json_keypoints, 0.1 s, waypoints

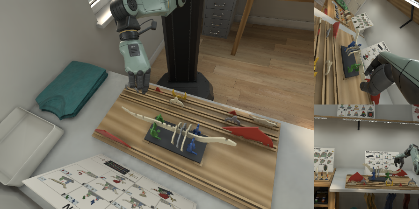R 568 -135 195, 20 -15 -97, 90 41 12, 13, tips 20 34 149, 21 79 150, 8 52 89, -13 49 80. Base. Camera 936 26 656, -52 -17 -84, -10 99 -14
{"arm": {"points": [544.1, -116.7, 311.1, 553.1, -141.3, 192.9, 582.9, -127.8, 196.9], "thumb": [19.9, 33.7, 148.6], "index": [20.9, 79.0, 150.4], "middle": [7.9, 52.4, 89.2], "ring": [-13.3, 48.6, 79.6]}, "base": [0.0, 0.0, 0.000]}

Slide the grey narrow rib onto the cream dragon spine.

{"arm": {"points": [492.9, -163.6, 294.6, 510.3, -190.1, 177.7, 534.5, -167.7, 180.9], "thumb": [20.0, 33.2, 148.6], "index": [20.7, 79.3, 150.4], "middle": [7.8, 52.5, 89.4], "ring": [-13.3, 48.7, 78.5]}, "base": [0.9, 0.0, 0.000]}
